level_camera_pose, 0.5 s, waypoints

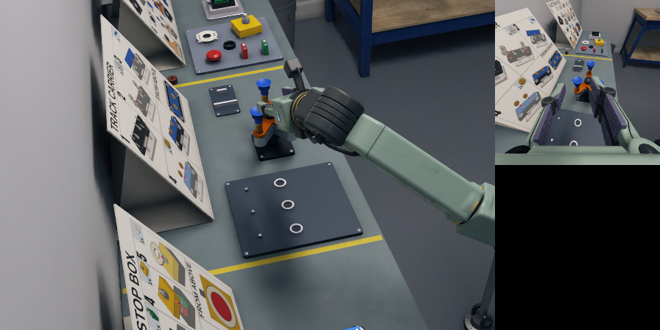R -6 714 983, -34 47 81, 92 1 38, 42. Camera 923, -5 66 75, 100 8 0
R499678496466547581592501538042

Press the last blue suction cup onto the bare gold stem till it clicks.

done
